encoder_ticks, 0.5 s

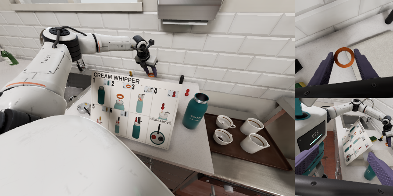R joints 81 54 -34 100 -34 92 -37, 333 -135 1315, -25 87 -42, 96 28 1, 128. L joints 114 59 -123 75 -90 53 29, 642 487 1014, 51 10 -85, 21 -98 1, 53. Torso joints 390. Base. Head 43 41. Camera 132 57 1367, 55 51 -66, 68 -73 0
2967,2659,1658,3182,1659,3093,1631,128,3342,2719,646,2898,1028,2647,2380,53,390,0,0,2048,2534,2519

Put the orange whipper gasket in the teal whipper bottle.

2968,2659,1657,3182,1658,3093,1632,128,3464,2727,670,3151,986,2737,2513,51,390,0,0,2048,2534,2519
